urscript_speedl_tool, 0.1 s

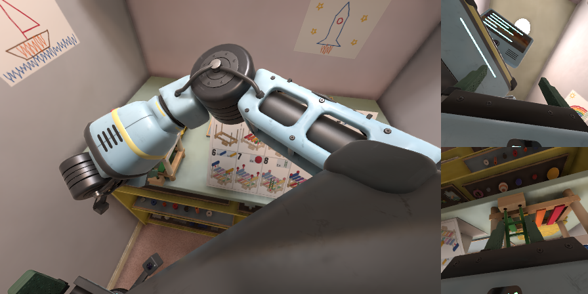R -229 463 292, 12 82 56, -98 0 21, 43. L -144 240 -12, 17 -98 10, -93 -13 35, 110. Base. Head -30 50. Camera 546, 0 76 64, 100 0 0

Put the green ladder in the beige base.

speedl(in_tool([0.004, 0.002, 0.022, -0.06, -0.08, -0.06]), a=5) # right
rq_move(179) # right
speedl(in_tool([0.000, 0.000, 0.000, 0.00, 0.00, 0.00]), a=5) # left
rq_move(0) # left
set_base([0.000, 0.000, 0.00])
set_head([0.00, 0.00])
